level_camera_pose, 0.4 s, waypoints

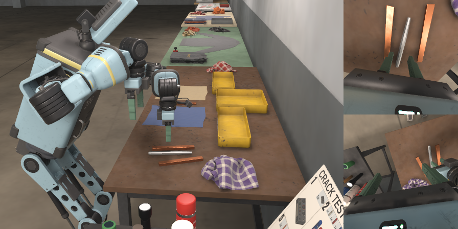R -126 432 1141, 0 100 0, 13 0 99, 110. L -21 617 1320, 0 100 -1, 0 -1 -100, 40. Base. Camera 701, -1 37 93, 100 1 0
R469608535500600500513500599110 L495654580500600499500499400040 B500500500

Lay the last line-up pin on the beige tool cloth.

L494671579501600500500500400036
